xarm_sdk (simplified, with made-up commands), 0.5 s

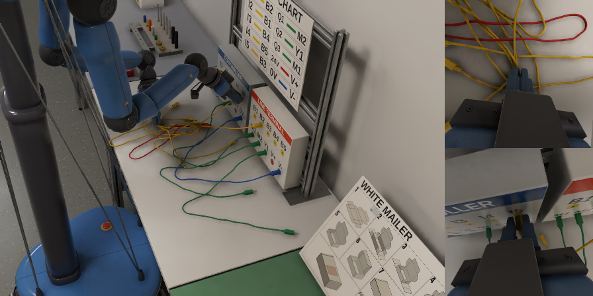R 562 -42 159, 70 0 -72, 0 -100 0, 15. L 307 89 23, -2 -59 -81, -100 3 0, 5. Base. Camera -98 -1372 1182, 32 69 -65, 92 -38 5
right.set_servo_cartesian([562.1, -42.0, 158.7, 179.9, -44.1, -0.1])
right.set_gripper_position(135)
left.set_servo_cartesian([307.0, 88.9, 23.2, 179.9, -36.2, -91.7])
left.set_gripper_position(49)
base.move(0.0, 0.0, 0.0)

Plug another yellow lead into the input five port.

right.set_servo_cartesian([560.6, -41.3, 159.5, 180.0, -44.1, -0.1])
right.set_gripper_position(0)
left.set_servo_cartesian([306.4, 89.3, 23.2, 179.9, -36.2, -91.7])
left.set_gripper_position(4)
base.move(-0.3, 0.0, 0.0)
